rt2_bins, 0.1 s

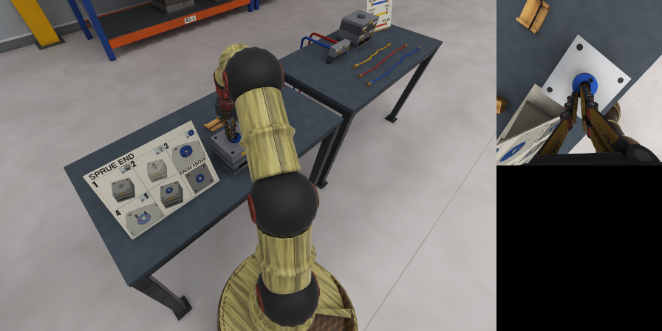R 579 -379 172, 0 0 -100, -84 -55 0, 5. Camera 28 130 910, 41 -46 -79, -75 -66 0

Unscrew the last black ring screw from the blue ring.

0 128 128 127 128 128 128 217
